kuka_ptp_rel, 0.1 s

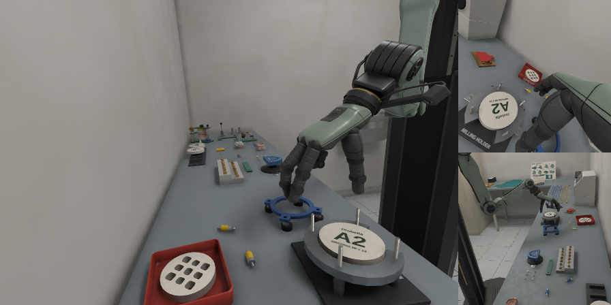R joints -19 4 107 -24 -79 37, 595 99 128, 6 -1 -100, 93 -35 6, 115, tips 20 -13 147, 31 125 149, 8 125 150, -13 49 79. Torso joints 749. Camera 929 355 317, -44 -86 -25, -88 48 -8

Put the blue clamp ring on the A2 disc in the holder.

PTP_REL {A1 3.24, A2 -1.28, A3 1.55, A4 2.25, A5 0.72, A6 -4.16}
